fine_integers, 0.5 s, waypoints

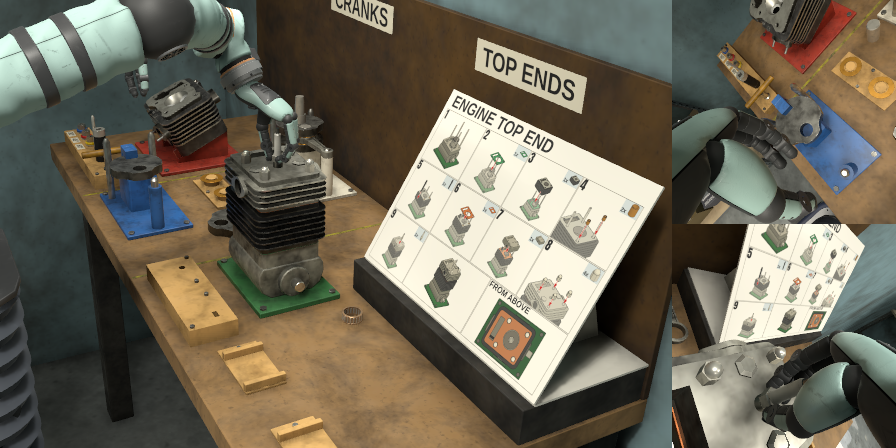R 577 -72 1010, 1 0 -100, 48 -88 0, 8, tips 10 28 104, 19 50 105, 5 48 103. L 455 230 1047, -1 -42 -91, 0 -91 42, 32, tips 13 -16 105, 20 -61 105, 5 -62 105. Base. Camera 96 -1165 1477, 42 79 -44, 89 -46 2
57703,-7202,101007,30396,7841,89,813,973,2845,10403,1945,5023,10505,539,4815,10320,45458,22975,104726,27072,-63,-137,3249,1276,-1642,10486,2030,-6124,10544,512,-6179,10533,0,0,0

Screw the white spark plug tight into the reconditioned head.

58038,-7250,100920,29002,11990,-44,1187,911,2704,10395,1970,5251,10506,538,5028,10336,45571,23110,104639,27070,-59,-141,3255,1239,-1614,10488,2047,-6143,10582,503,-6212,10522,7,3,-1
